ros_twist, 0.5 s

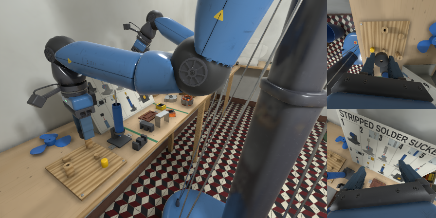R 423 -327 269, 58 -4 -82, 8 -99 11, 94. L 477 54 138, -1 -2 -100, 74 -67 0, 38. Base. Camera 234 444 413, 2 -90 -44, -100 -3 2

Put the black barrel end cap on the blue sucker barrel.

right_twist: {linear: {x: 0.000, y: 0.000, z: 0.000}, angular: {x: 0.00, y: 0.00, z: 0.00}}
right_gripper: {position: 0.094}
left_twist: {linear: {x: 0.033, y: -0.101, z: 0.151}, angular: {x: -0.04, y: 0.02, z: 0.67}}
left_gripper: {position: 0.029}
cmd_vel: {linear: {x: 0.000, y: 0.000}, angular: {z: 0.000}}
